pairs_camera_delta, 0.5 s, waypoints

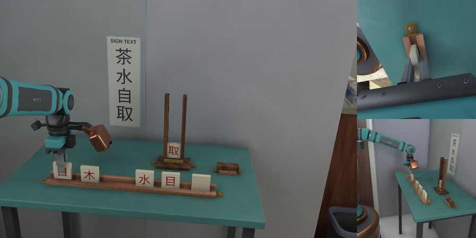R -374 156 1114, -4 93 35, 8 -35 93, 11. Camera 612, 4 -93 -36

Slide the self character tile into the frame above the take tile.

position x=+83 y=-140 z=-20 rotation rx=+0.1 ry=+0.0 rz=+0.0 grip=-11
